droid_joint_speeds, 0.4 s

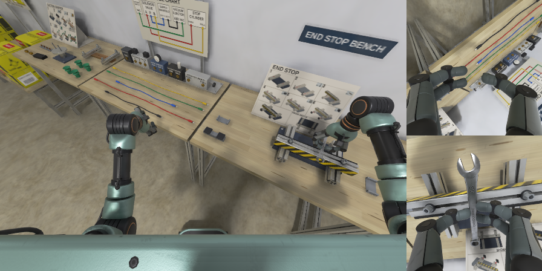R joints 17 49 87 49 -105 -58, 469 -513 1001, -1 1 -100, 57 82 1, 7, tips 0 -14 130, 12 10 131, -12 10 131. L joints 9 2 115 0 -79 -149, 592 249 1037, 70 2 -72, 61 50 61, 23, tips 0 21 130, 12 -19 131, -12 -19 130. Torso joints 820. Base. Head 0 54. Camera 126 -2 1572, 58 0 -81, 0 -100 0

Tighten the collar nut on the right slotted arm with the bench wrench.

[0.18, -0.05, -0.28, -0.05, -0.05, -1.94, 1.00, 0.000, 0.000, 0.000, 0.000, 0.000, 0.000, 0.000, 0.000, 0.000, 0.00, 0.00, 0.00, 0.00, 0.00, 0.00, 0.82, 0.000, 0.000, 0.000, 0.000, 0.000, 0.000, 0.000, 0.000, 0.000, 0.000, 0.000, 0.000, 0.000, 0.00, 0.00]
